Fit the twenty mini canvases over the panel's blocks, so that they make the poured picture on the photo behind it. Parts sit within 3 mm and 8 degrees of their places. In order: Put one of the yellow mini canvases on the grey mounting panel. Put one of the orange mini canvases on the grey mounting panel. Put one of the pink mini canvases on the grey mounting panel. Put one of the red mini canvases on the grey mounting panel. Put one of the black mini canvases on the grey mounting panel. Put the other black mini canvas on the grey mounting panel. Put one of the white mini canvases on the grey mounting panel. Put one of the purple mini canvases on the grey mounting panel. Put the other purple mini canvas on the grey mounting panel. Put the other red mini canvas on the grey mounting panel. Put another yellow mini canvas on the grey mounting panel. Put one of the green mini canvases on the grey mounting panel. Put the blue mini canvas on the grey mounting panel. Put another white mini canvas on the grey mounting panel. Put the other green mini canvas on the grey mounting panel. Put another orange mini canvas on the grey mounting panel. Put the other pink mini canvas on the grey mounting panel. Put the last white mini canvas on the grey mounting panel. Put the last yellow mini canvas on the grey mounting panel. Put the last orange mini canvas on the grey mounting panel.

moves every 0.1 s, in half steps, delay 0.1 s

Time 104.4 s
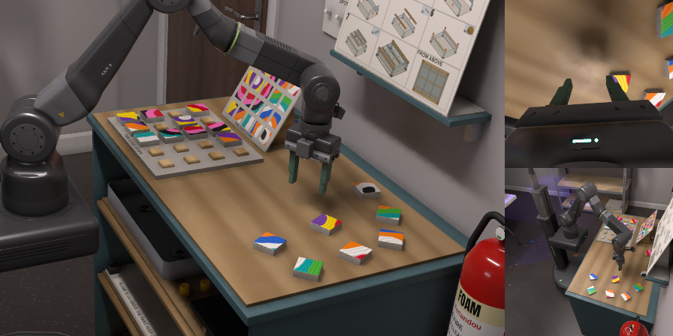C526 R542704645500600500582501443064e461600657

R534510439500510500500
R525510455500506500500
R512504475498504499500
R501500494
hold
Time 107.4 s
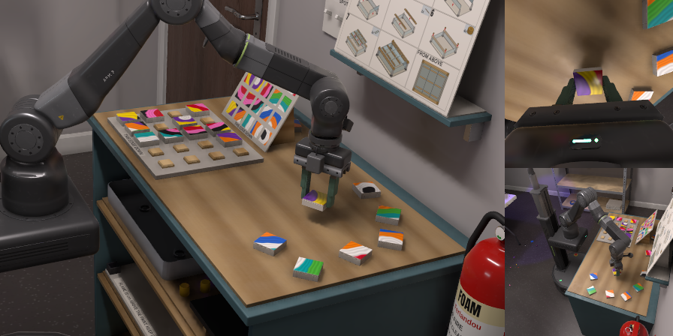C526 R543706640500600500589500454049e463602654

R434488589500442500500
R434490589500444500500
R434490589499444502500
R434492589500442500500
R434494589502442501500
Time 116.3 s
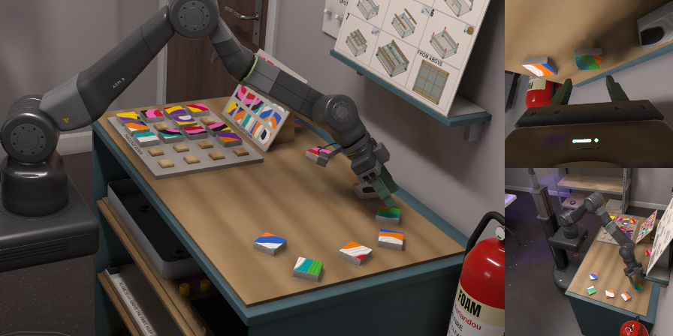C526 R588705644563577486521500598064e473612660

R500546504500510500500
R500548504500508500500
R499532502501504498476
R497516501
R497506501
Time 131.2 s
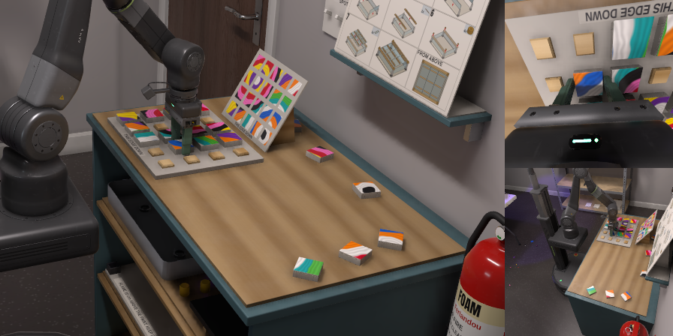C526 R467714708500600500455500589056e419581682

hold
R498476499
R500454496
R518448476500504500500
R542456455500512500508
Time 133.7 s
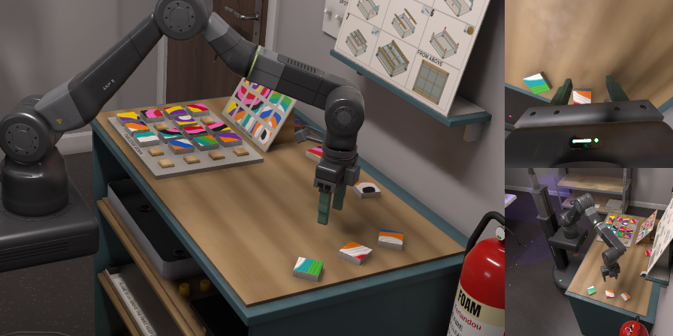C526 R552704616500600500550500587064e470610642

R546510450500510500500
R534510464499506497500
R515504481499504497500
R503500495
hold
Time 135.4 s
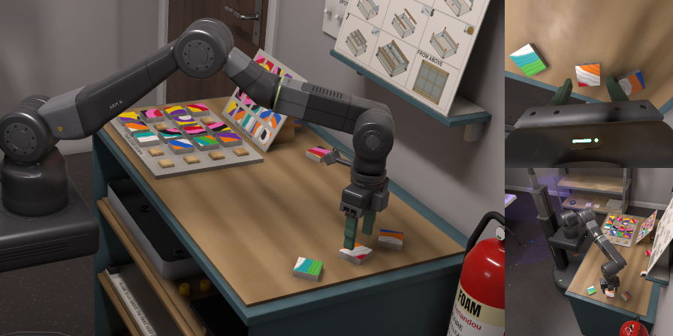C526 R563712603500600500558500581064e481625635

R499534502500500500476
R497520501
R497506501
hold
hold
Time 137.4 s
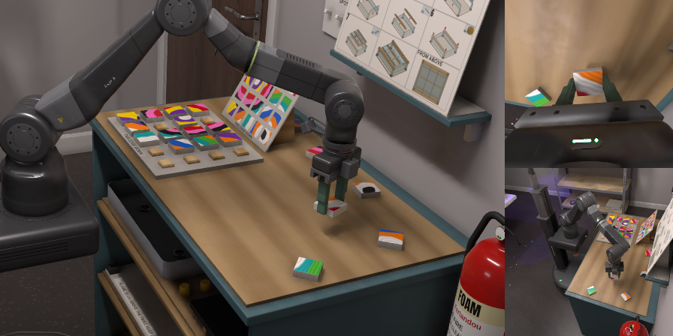C526 R549703629500600500567500574049e467606649

R440492599502514501500
R440494599502514501500
R442496598500512500500
R442498598500512500500
R440500599502514501500
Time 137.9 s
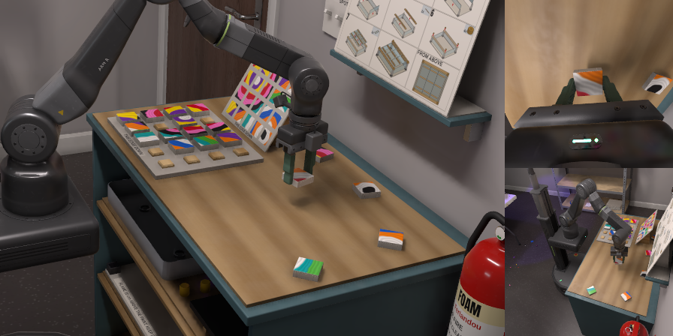C526 R532702659500600499577500564049e452593664

R440500599502514501500
R442502598500514500500
R442504598500512500500
R442504596502512501500
R444506592502512501500
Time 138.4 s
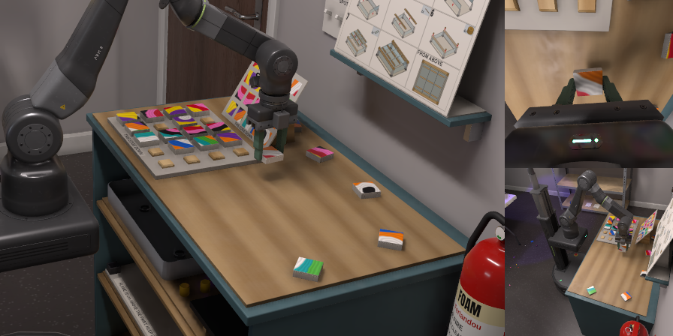C526 R518703684500600499584500554049e443590673

R448508583500510500500
R457510572500508500500
R466512557502506501500
R474512543
R486506522
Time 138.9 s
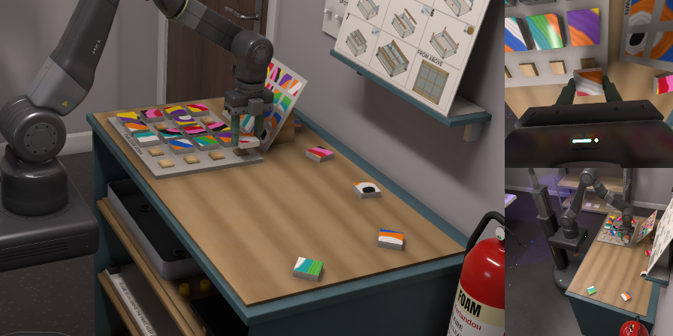C526 R505706706500600500589500546049e437589682

R494500506
hold
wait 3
R500500496
hold
hold
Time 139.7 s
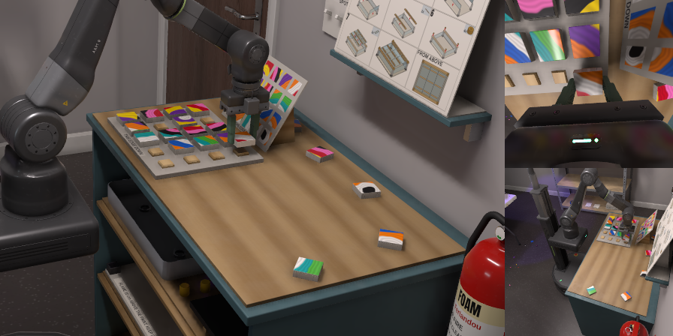C526 R504707708500600500589500546049e437589684

hold
R498512499
R498526499
R498528499
R498524499501500498500
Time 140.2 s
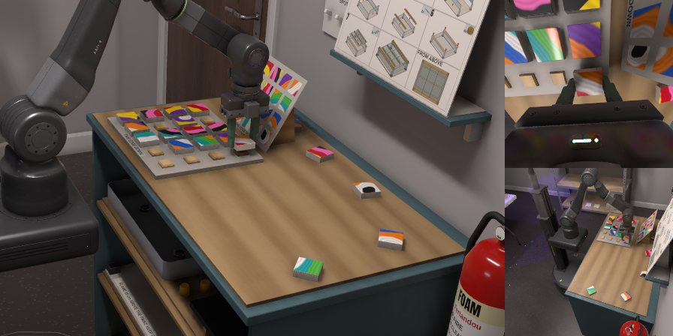C526 R504710708499600500589500546049e438590684

R498516499
R498510499500500500510
R498508499500500500507
hold
hold
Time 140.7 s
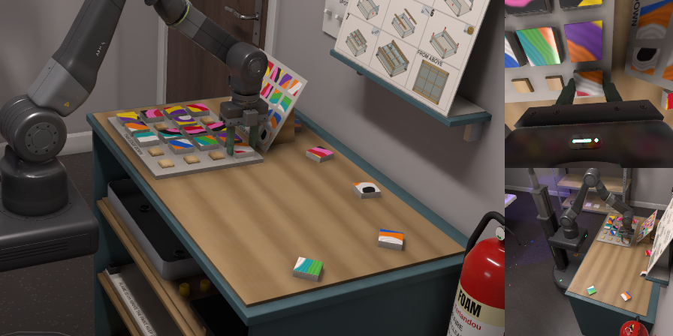C526 R504714708500600501589500546049e440591686

hold
hold
hold
hold
hold
R498476499
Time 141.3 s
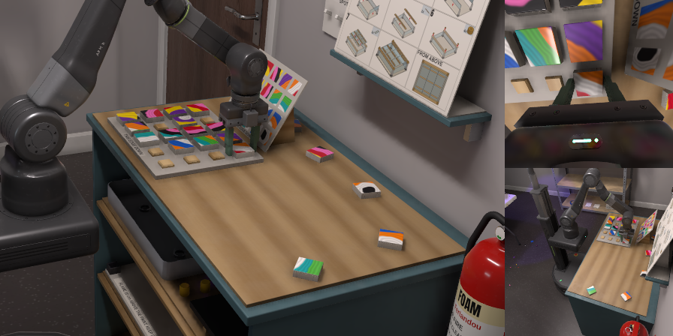C526 R504714708500600501589500546056e440592686

R501454494
R507448472500504500500
R514456446500508500508
R524468417500514500500
R528478397500518500500
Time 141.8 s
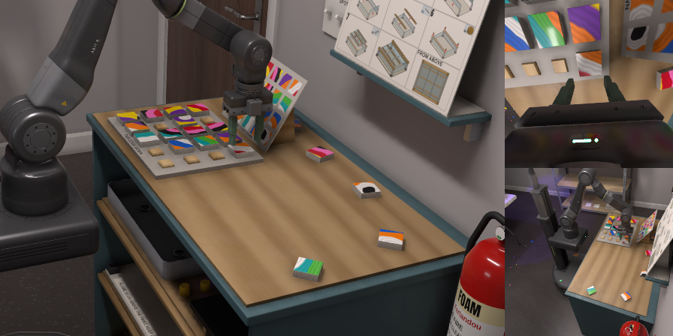C526 R507703697500600501591500540056e437587678

R530486389498520499500
R530490386498522499500
R530494386500524500500
R532496385500522500500
R532498385498522499500
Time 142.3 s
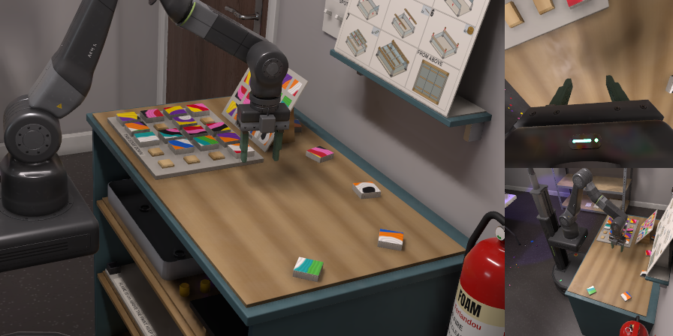C526 R515701669500600501597500523064e440586667

R531498387498522499500
R530498386497522501500
R530500386497522501500
R531502387500522500500
R531504387500522500500
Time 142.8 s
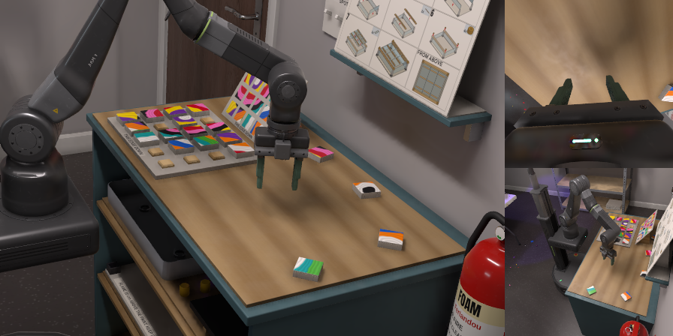C526 R525701634499600501600501499064e450591651

R531504387498522499500
R530506389498520499500
R529508390498520499500
R529508392498520499500
R527508403498516499500
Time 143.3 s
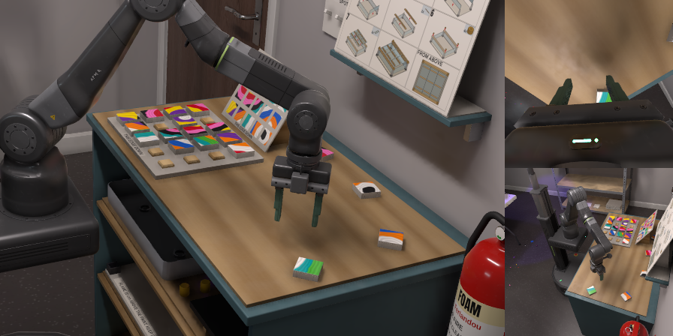C526 R533703606500600500598500481064e458598639

R522510416498512499500
R517512434498510499500
R512512450
R506506473500502500500
hold
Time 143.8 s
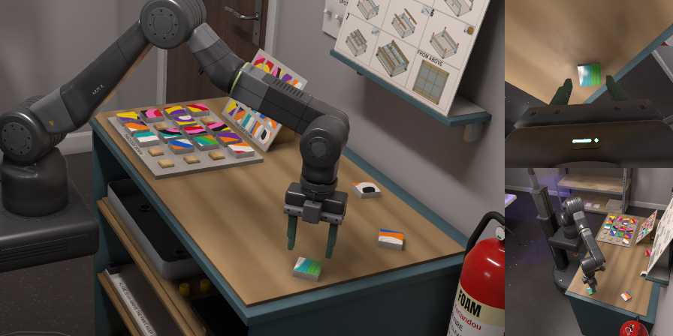C526 R538707586500600500596500472064e465607628

hold
hold
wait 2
R498498503
hold
R496496503
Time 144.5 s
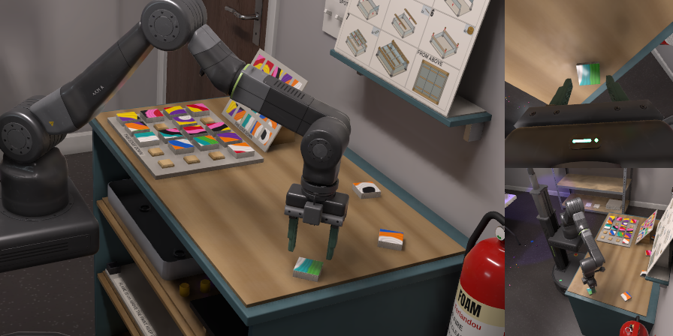C526 R538707586500600500596500472064e466608628

hold
R497498501
hold
R497512501
R497534501501498498500
R496546500
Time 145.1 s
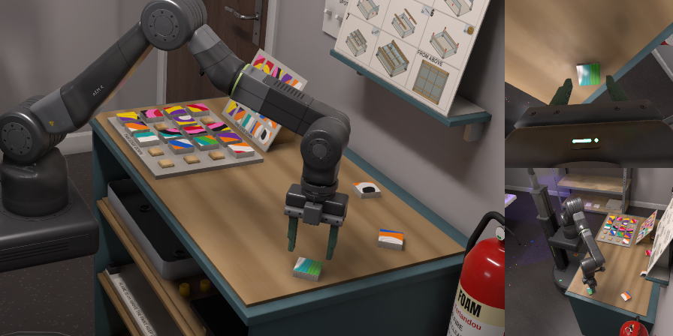C526 R538708586500600500596500472064e466608628

R497540501498498499500
R497526501498498499476
R497512501500500500500
hold
hold
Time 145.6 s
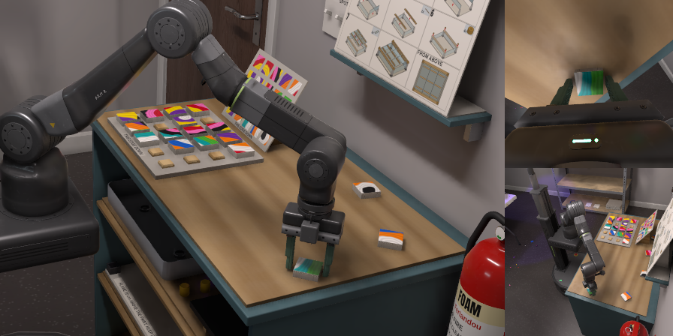C526 R538717586500600500596500473052e468611627

hold
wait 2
R497476501
R495454504
R486446524500496500500
R476452551500492500500
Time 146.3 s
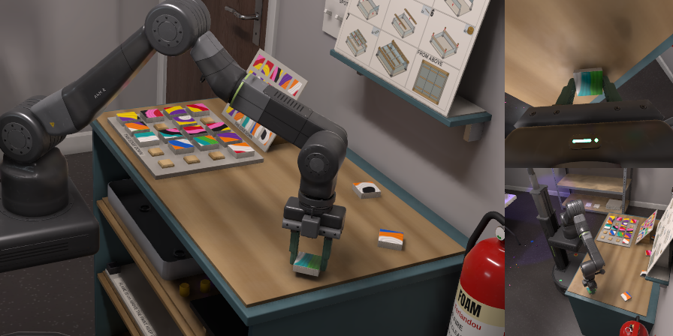C526 R537711587500600500596500474049e465607629

R466464577500486500500
R458476596500482500500
R453482604500480500500
R452486606500478500500
R451490608502478501500
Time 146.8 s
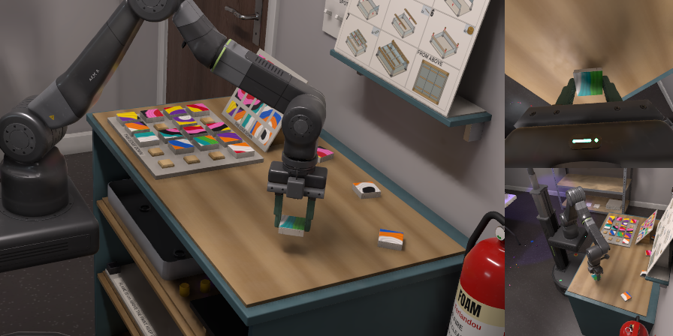C526 R529704608500600500599500487049e456596640

R451492608502478501500
R451494608500478500500
R451494608500478500500
R451496608502478501500
R451498608502480501500
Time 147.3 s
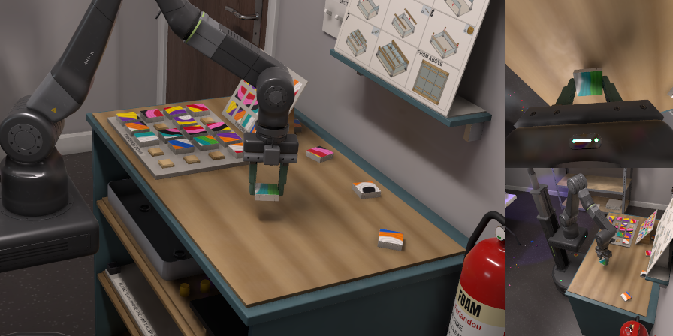C526 R516702638500600499600500508049e443587654

R451500608500480500500
R451500608500478500500
R452502606502478501500
R452502606503480499500
R452506606502482501500
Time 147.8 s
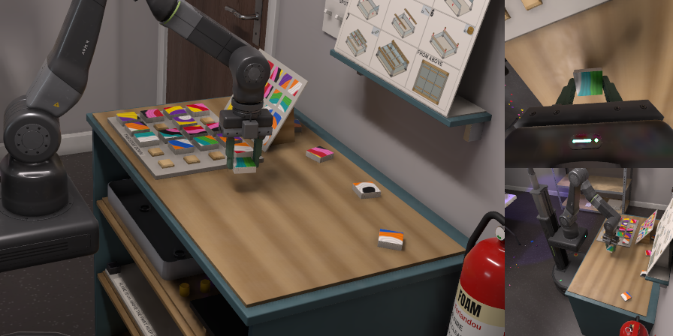C526 R503702668500600499596500529049e433583665

R452506602502482501500
R460508592502484501500
R465510579500488500500
R472512562500490500500
R478510547
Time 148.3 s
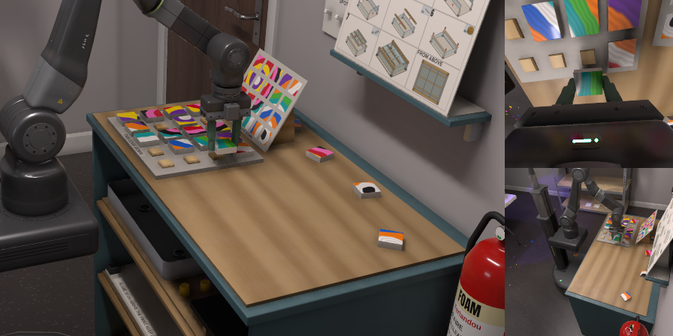C526 R492705695500600499590500543049e427582675

R488506525503498499500
hold
hold
hold
hold
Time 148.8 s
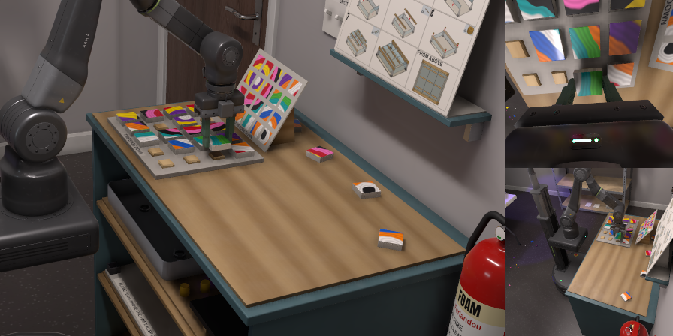C526 R489706701500600500589500546049e427583678

hold
R499500497
hold
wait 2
R498512499
R500526500502498501500
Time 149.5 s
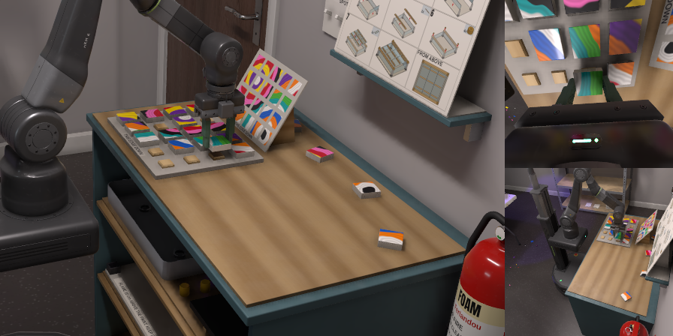C526 R489707701500600500589499546049e427583678

R500530500
R498524499
R498516499
R498510499500500500510
R499506497500500500507
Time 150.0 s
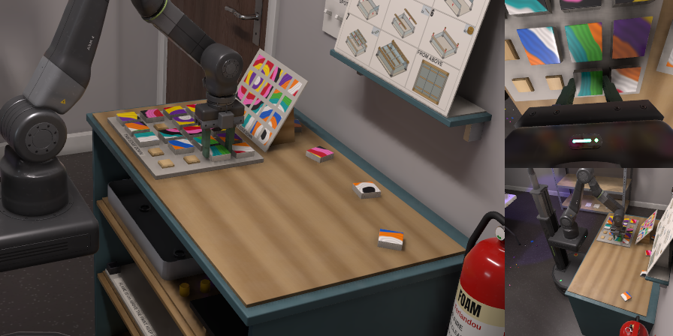C526 R489714701500600501589500547049e431585681

R498502499
hold
hold
hold
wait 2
R498476499
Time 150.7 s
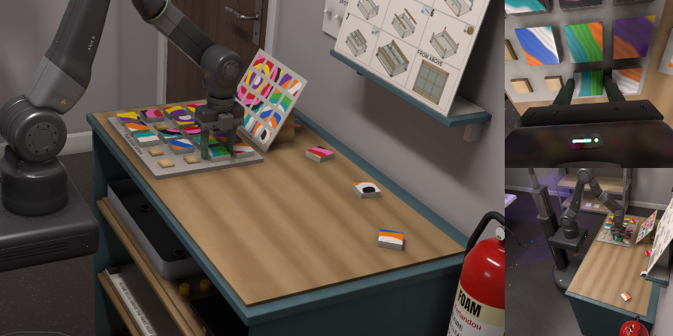C526 R489714701500600501589500546056e432586681

R502454497500502500500
R518448480498512499500
R538456464498524499508
R559468448499538497500
R572478437500550496500
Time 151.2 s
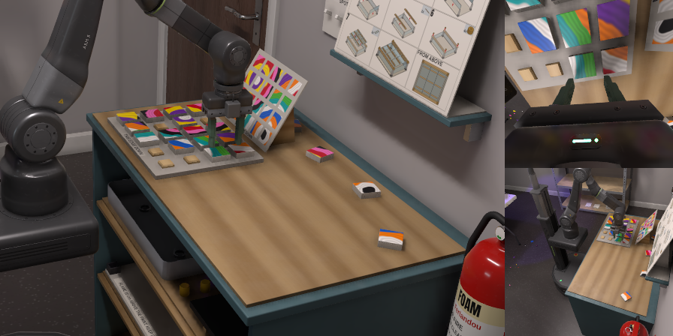C526 R495703696500600500594499534056e428583676

R577486433500556496500
R578492431500558496500
R579494432501558494500
R578494431501558494500
R578496431501558494500
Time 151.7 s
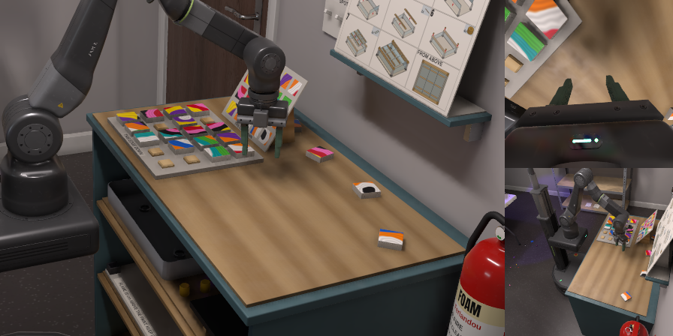C526 R517701677505600500598495481064e439586670

R577498433501558494500
R577498433503558495500
R577498433503558495500
R578500431504558493500
R577502433504558493500
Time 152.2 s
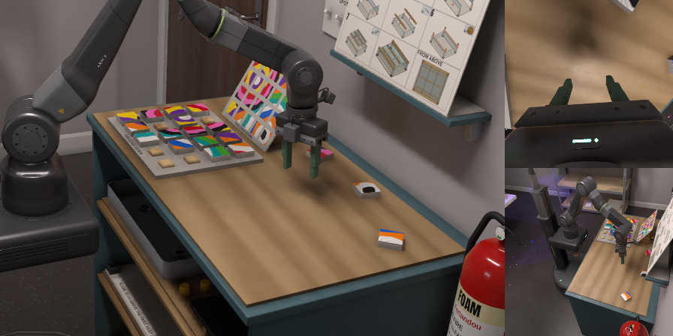C526 R539700658509600499572493431064e453594663

R577502433504556493500
R578502434504556493500
R579504432506556494500
R578506431506554494500
R578506431507552492500
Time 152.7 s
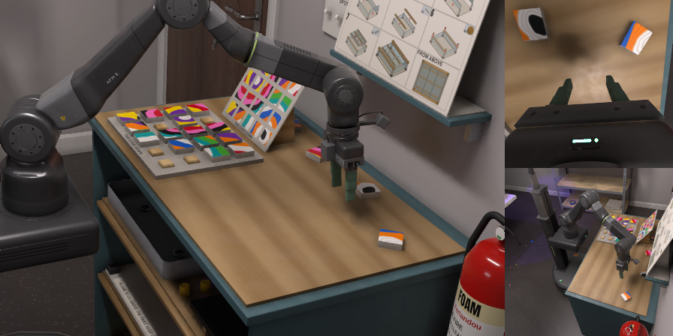C526 R561702638513599497525494403064e468606655

R576506435507550492500
R567510441506544494500
R559510448505536496500
R548510460502524497500
R536510469500514496500
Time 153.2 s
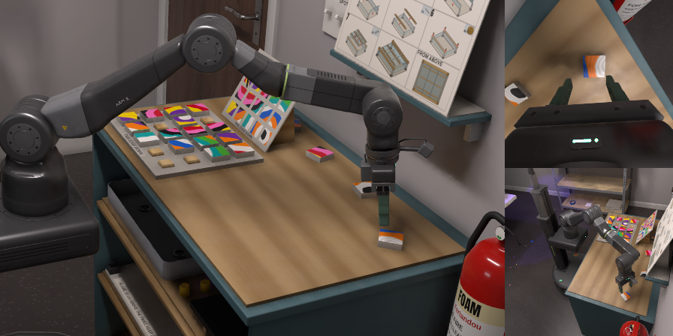C526 R580705622516599497484499401064e482625647

R518504485
R503500495501502498500
hold
hold
hold
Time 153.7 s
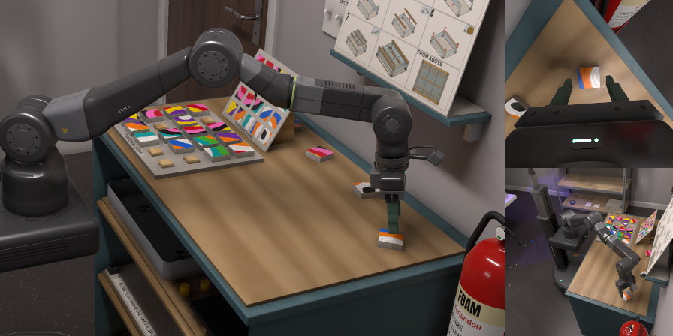C526 R584706619517598497479500402064e486632644

hold
R496496503
R495496504
hold
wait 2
R496522500
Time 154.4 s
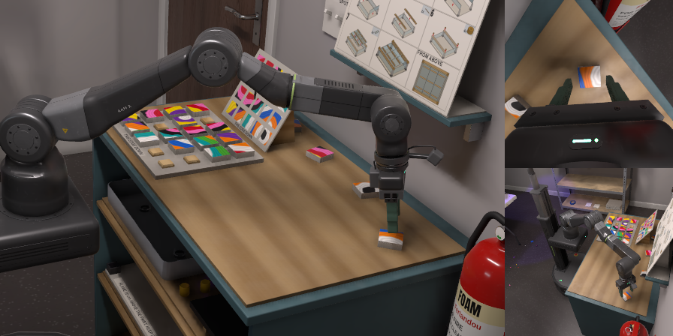C526 R584706619517598497479500402064e485631645

R496544500500498500500
R498546499
R497534501500500500476
R497518501
hold
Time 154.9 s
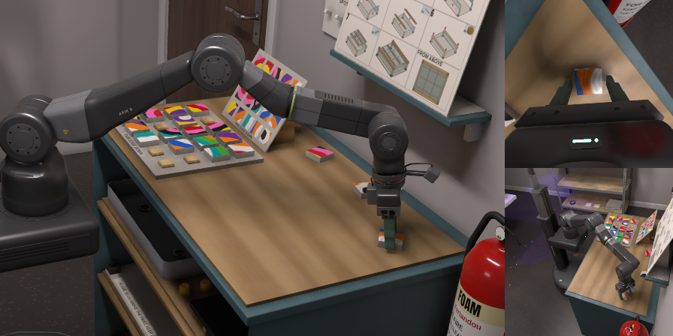C526 R584716619517599497480500402061e487634644

R497500501
hold
hold
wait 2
R497476501
R494452503
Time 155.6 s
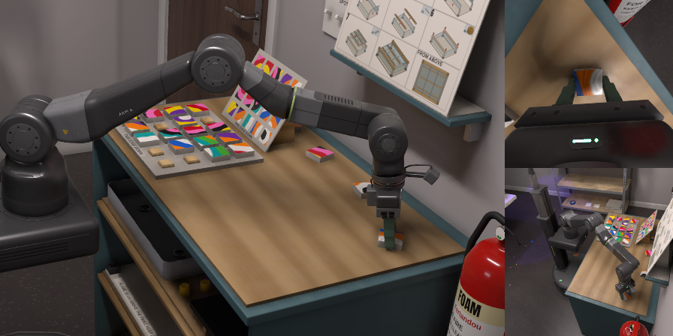C526 R584715619517599497480500402049e487634644

R473444515498496499500
R451454530500494500500
R427466544500490500500
R410476555499486502500
R399482561499486502500
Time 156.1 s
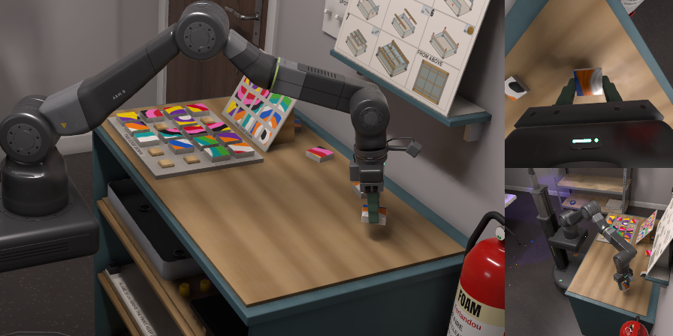C526 R572705626518598497486500401049e478619648

R398486562501486503500
R397490561501484503500
R396492563502482501500
R396492563500484500500
R396494563499484502500
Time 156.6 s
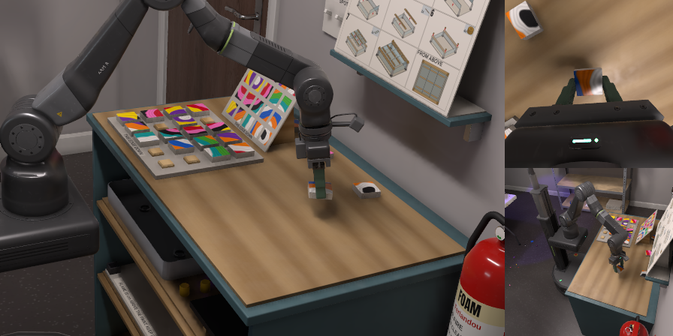C526 R544702644517599500501500400049e458597655

R396496563501484503500
R396496563502484501500
R396496563500484500500
R395498565500484500500
R395500565502484501500
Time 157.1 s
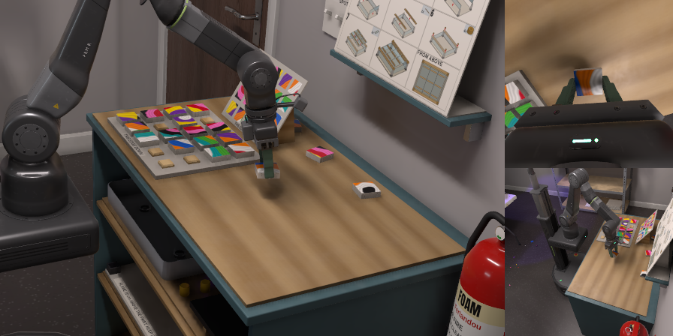C526 R515701662517599502516499401049e437584662

R394500562502484501500
R397500561500484500500
R396500563500484500500
R396502563502484501500
R396504563502484501500
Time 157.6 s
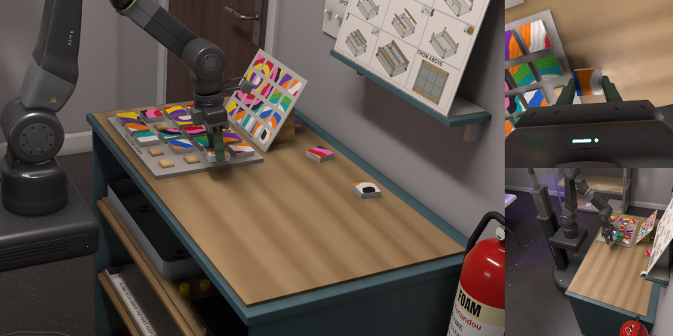C526 R484702681517598505533499406049e413576664

R398506562502484501500
R401508561502486501500
R410510555502488501500
R422510548502490501500
R439510539
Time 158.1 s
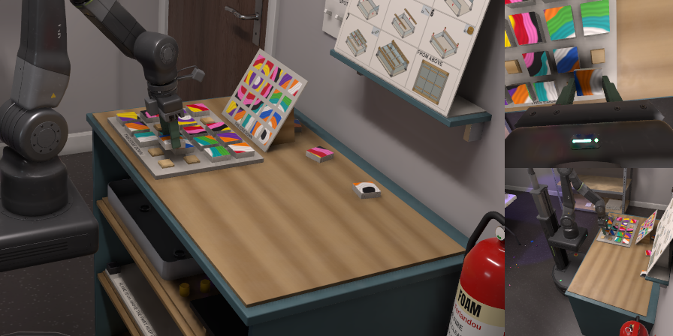C526 R458704697516598508545500410049e400574663

R456510530499496502500
R475506516
R493502505502500501500
hold
hold
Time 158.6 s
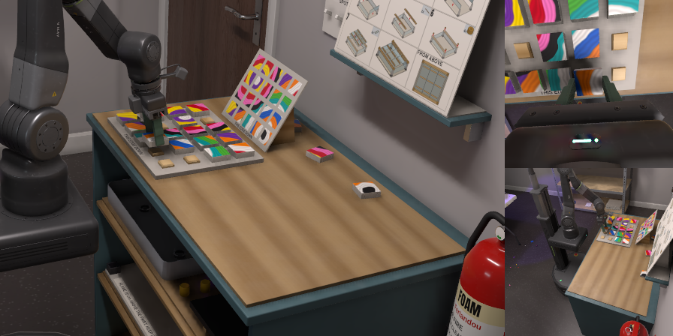C526 R452706701515598508546500411049e398574664

hold
hold
R502500501
R503502499
hold
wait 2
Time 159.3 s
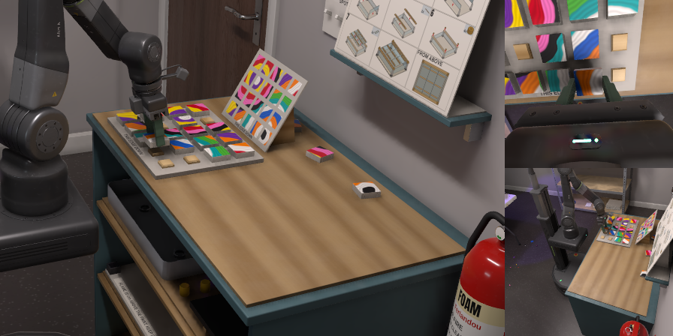C526 R452706701515598508546500411049e399574664

R500514500
R500528500501498498500
R500528500
R500522500500500500500
R501518498
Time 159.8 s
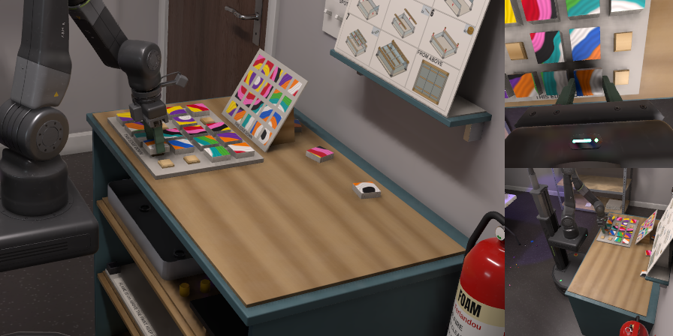C526 R452711701516598508547500411049e402575668

R501512498500500500510
R498506499500500500507
R498504499
hold
hold
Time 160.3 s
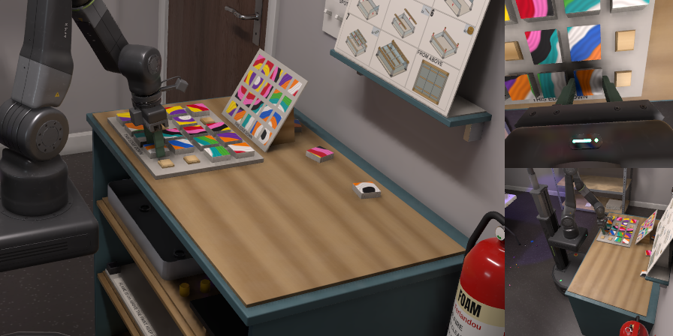C526 R452714701516598508546500411057e404576671

hold
hold
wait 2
R500476500
R504456500500504500500
R522460501504518500500
